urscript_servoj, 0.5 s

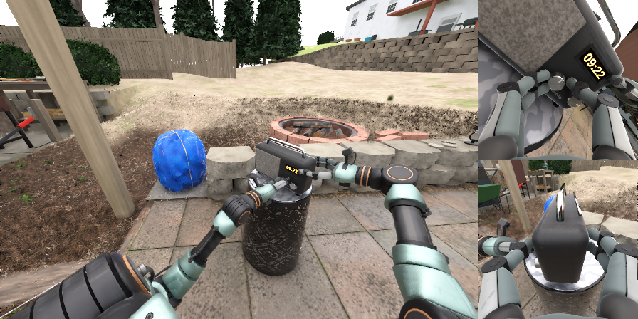R joints 67 -20 42 63 -76 24, 672 188 597, 7 98 -21, 100 -7 0, 83, tips 0 -48 146, 12 52 147, -12 52 146. L joints 6 21 123 19 -36 141, 626 259 526, 99 -17 0, -12 -70 71, 25, tips 0 21 145, 12 -21 147, -12 -21 146. Torso joints 108. Head 40 28. Camera 123 59 897, 67 57 -47, 64 -77 0
servoj([1.1726, -0.3496, 0.7291, 1.1052, -1.3237, 0.4248]) # right
rq_move(88) # right
set_thumb([0.000, -0.048, 0.146]) # right
set_index([0.012, 0.052, 0.147]) # right
set_middle([-0.012, 0.052, 0.146]) # right
servoj([0.0975, 0.3600, 2.1542, 0.3262, -0.6349, 2.4533]) # left
rq_move(204) # left
set_thumb([0.000, 0.021, 0.145]) # left
set_index([0.012, -0.021, 0.147]) # left
set_middle([-0.012, -0.021, 0.146]) # left
set_torso([0.108])
set_head([0.6982, 0.4888])

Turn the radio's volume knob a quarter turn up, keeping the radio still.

servoj([1.1764, -0.3487, 0.7226, 1.1096, -1.3283, 0.4206]) # right
rq_move(118) # right
set_thumb([0.000, -0.042, 0.146]) # right
set_index([0.012, 0.045, 0.147]) # right
set_middle([-0.012, 0.045, 0.147]) # right
servoj([0.1007, 0.3627, 2.1522, 0.3283, -0.6432, 2.3924]) # left
rq_move(250) # left
set_thumb([0.000, -0.003, 0.136]) # left
set_index([0.012, 0.000, 0.140]) # left
set_middle([-0.012, -0.003, 0.141]) # left
